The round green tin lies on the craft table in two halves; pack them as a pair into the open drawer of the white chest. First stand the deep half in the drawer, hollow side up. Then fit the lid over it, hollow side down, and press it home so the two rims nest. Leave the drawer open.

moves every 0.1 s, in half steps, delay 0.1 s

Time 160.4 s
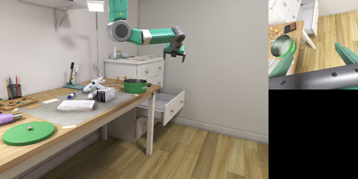C514 R568523565512565575596512474110e482484485

hold
B503500500
B512500500
B525500500
B537500500
B547499501
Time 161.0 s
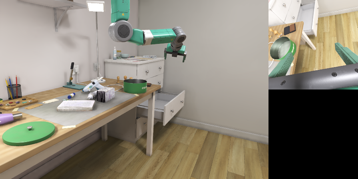C514 R572523573512565575596512474110e486484493

B555499501
B562500500
B566500500
B566499501
B564499501
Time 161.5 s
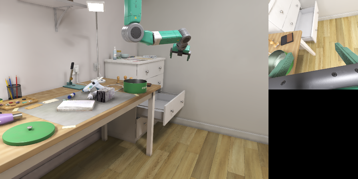C514 R587523598512565575596512474110e499484515

B560500500
B554500500
B545499500
B534499500
B522500500
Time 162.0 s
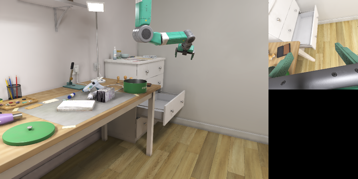C514 R601523624512565575596512475110e514484542

B510500500
hold
hold
hold
hold
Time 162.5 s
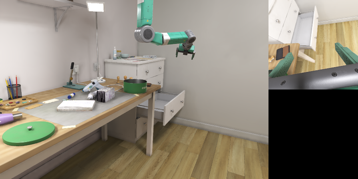C514 R603523627512565575596512474110e517484547

hold
R487502498501498498460
R469506495505494494460
R438514489510488491460
R416518485515484487476
R396522481516482485500
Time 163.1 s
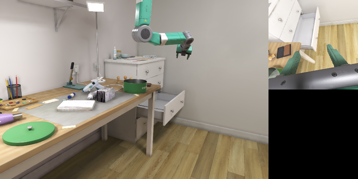C514 R597525626511562578597509479064e511484544

R394522479518480482500
R391522478518480482500
R394522479518480482500
R392522480518480482500
R389522478518480482500
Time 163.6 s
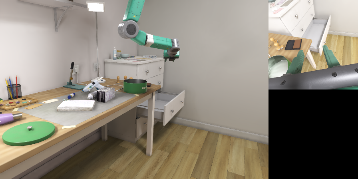C514 R566531620505547588600494498050e487477532

R389522478516480485500
R392524482514480485500
R394526487507482488500
R391528492502484491500
R392530501493488496500
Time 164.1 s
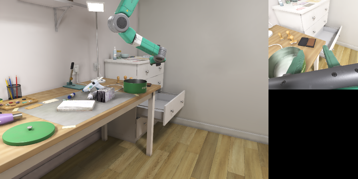C514 R541536616496538593597481512050e478470526

R393534505485490500500e460470491
R393538511478494504500
R396540516473496506500
R395540519469496507500
R395538519467498508500
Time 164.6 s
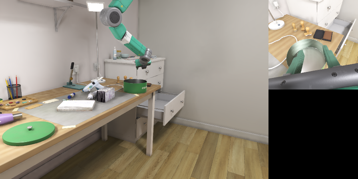C514 R513546618489550586596484522050e468463524

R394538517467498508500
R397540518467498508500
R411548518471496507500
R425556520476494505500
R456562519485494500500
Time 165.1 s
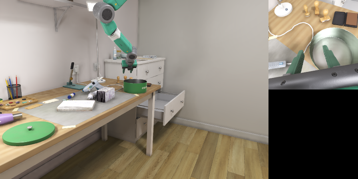C514 R485558624482572567596499527050e457457536

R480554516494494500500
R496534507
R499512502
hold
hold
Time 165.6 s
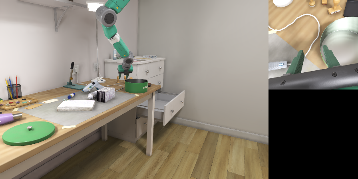C514 R480567627480575563595500530050e460460540

hold
R507504508500498500490
R514510521500494500500
R527518542500490500500
R535526554500488500500
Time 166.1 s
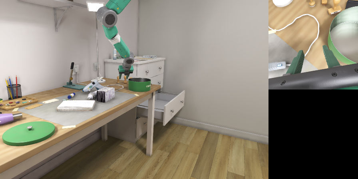C514 R482569630478575562594500533050e463464544

R537534554500488500500
R529538542500490500500
R518544526
R510558512
R503500497500500500500
